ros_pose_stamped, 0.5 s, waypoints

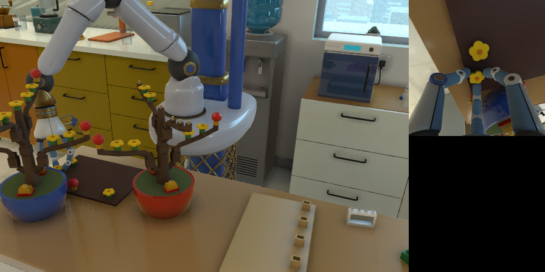R 477 -216 29, 15 19 -97, 57 78 24, 27, tips 0 -22 147, 18 11 147, -19 11 147. Base. Camera 1198 559 585, -84 -35 -42, -39 92 1
pose: {position: {x: 0.4771, y: -0.2158, z: 0.0294}, orientation: {x: 0.308, y: 0.944, z: 0.115, w: 0.040}}
gripper: {position: 0.0273}
thumb: {thumb_x: 0.0000, thumb_y: -0.0220, thumb_z: 0.1467}
index: {index_x: 0.0183, index_y: 0.0111, index_z: 0.1475}
middle: {middle_x: -0.0187, middle_y: 0.0109, middle_z: 0.1470}
base: {forward: 0.0000, left: 0.0000, turn_left: 0.000}

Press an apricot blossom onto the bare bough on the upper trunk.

pose: {position: {x: 0.4611, y: -0.2071, z: 0.0639}, orientation: {x: 0.344, y: 0.932, z: 0.109, w: 0.040}}
gripper: {position: 0.0085}
thumb: {thumb_x: 0.0000, thumb_y: -0.0080, thumb_z: 0.1401}
index: {index_x: -0.0004, index_y: 0.0001, index_z: 0.1365}
middle: {middle_x: -0.0014, middle_y: 0.0013, middle_z: 0.1372}
